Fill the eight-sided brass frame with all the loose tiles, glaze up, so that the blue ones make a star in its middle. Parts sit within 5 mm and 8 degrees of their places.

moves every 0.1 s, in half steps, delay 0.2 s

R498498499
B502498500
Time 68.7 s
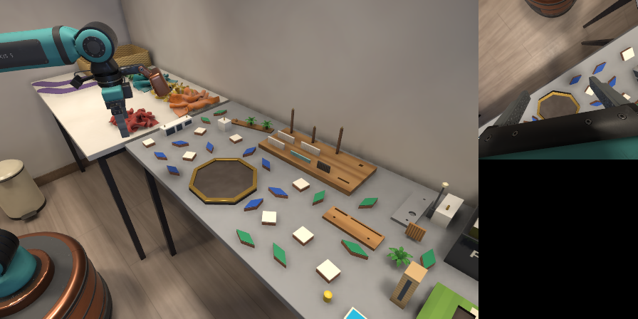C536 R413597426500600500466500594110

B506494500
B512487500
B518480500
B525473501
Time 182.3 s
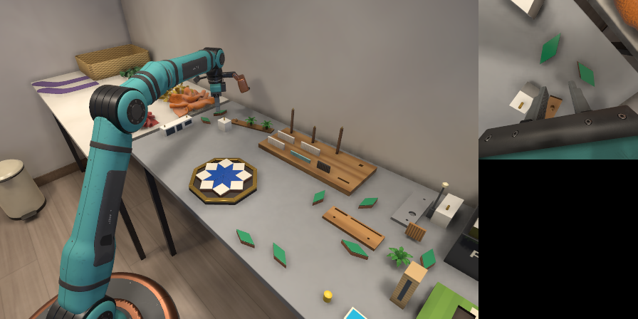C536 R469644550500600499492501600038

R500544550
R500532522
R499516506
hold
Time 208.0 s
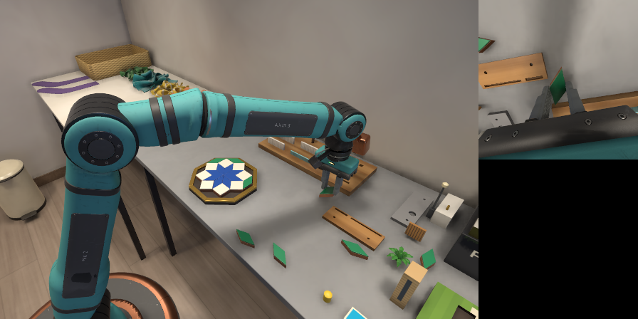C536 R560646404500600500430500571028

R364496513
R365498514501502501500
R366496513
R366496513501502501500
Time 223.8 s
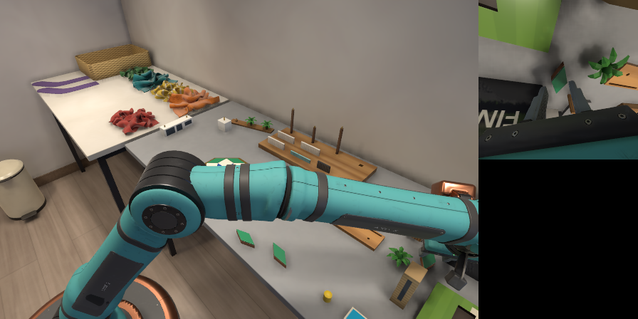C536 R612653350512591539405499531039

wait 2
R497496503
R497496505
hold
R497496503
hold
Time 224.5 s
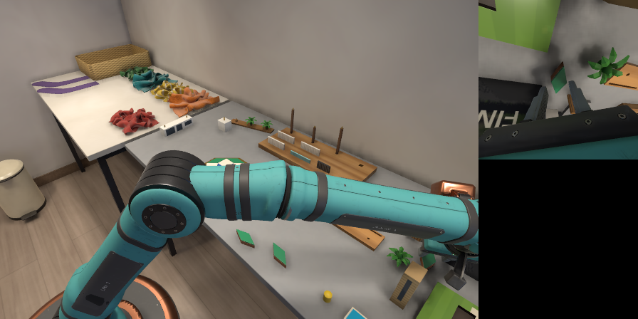C536 R612653351512591539405499531039

hold
R494498502
R492502503
R493508504
R495512504
hold
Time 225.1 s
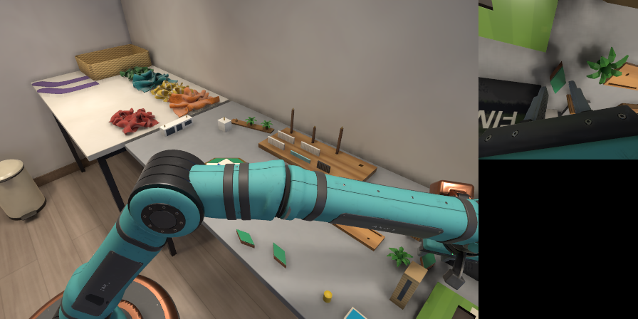C536 R612653351512591539405499531039

R498504501
hold
R498498501499502498486
hold
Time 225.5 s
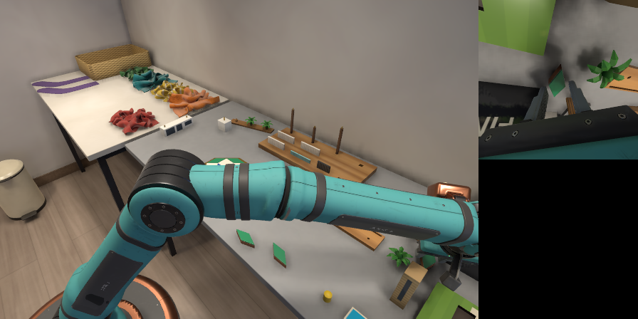C536 R612655351512591539405499531039

hold
R498496501500500500500
R498492501
R498476501500500500496
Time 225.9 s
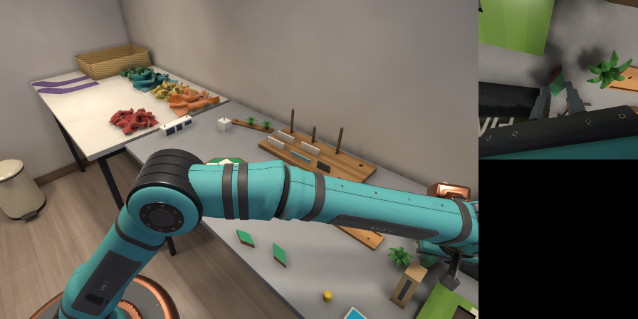C536 R612655351513591538405500532028

R496452501
R487416506500498500500
R475394513500496500500
R447398531500494500500
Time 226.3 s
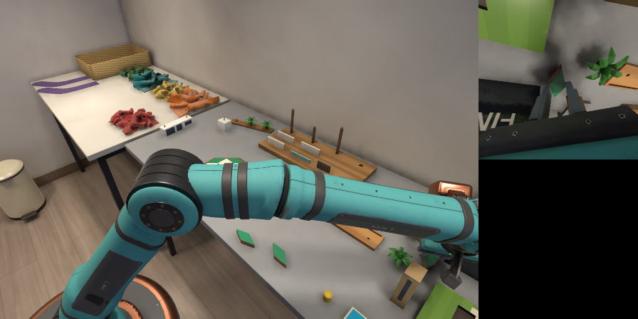C536 R612652351513591539405500532028

R417424549500494500500
R395458566500494500500
R384480572500494500500
R383496574500494500500
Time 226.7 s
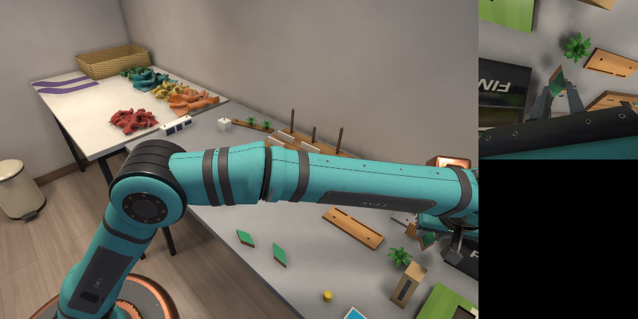C536 R605637356512591539404500529028

R381504571
R381506572500494500500
R381506571
R381506572500494500500
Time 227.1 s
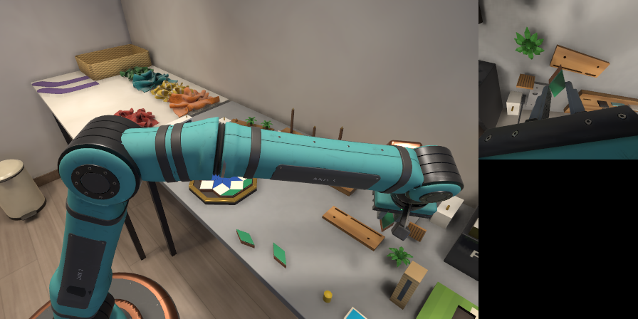C536 R585635368511591539403500526028

R381504573501494502500
R380504572
R382504573500494502500
R381506572500494500500
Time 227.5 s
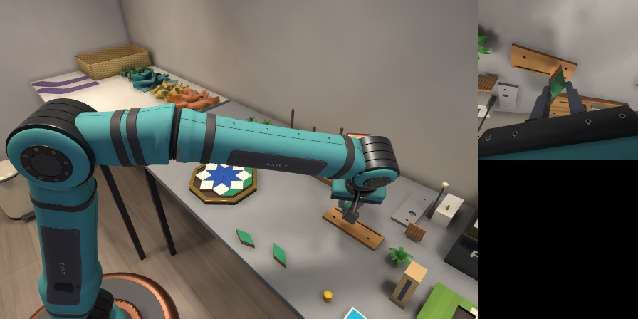C536 R565637380510591539403501523028

R382506573500494500500
R381506572502494500500
R383506572
R382506571502494502500
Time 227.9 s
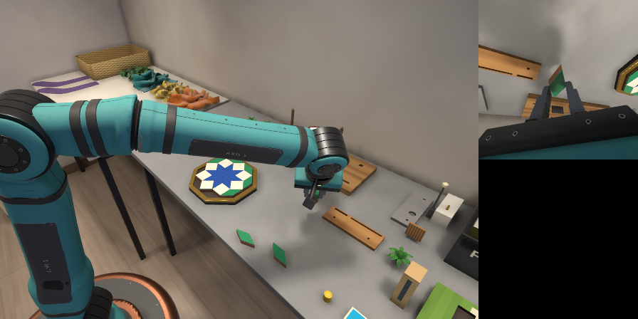C536 R545638393508592539402500520028

R382506573500494502500
R381504572500494500500
R383504570500494500500
R382504569
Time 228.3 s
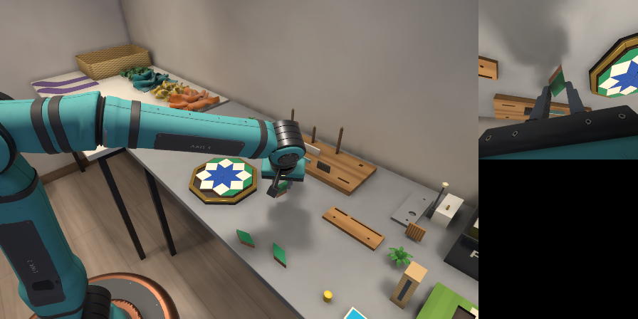C536 R524640405507591540401500517028

R382506570500494502500
R382506571
R382506573502494502500
R383506571502494500500
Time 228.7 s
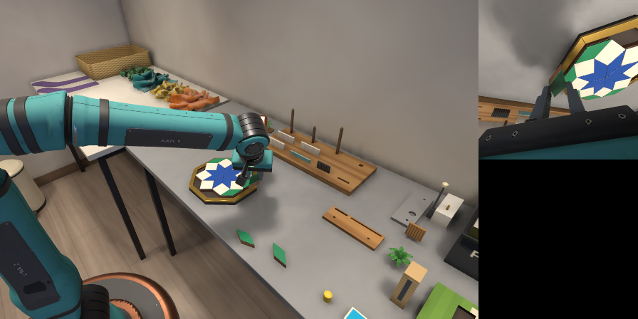C536 R504641417506592540401500514028

R383506571502494500500
R382504572502494500500
R383506570500494502500
R391506567500494502500
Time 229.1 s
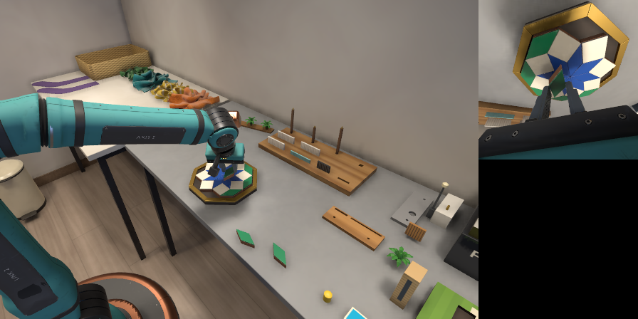C536 R484643430505591540401501511028

R401510558500494502500
R426512545
R450516528502496500500
R475512514
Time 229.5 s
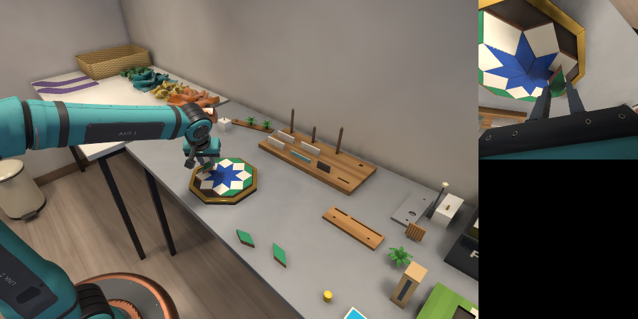C536 R465644442503592540400500507028

R490506505
hold
hold
hold
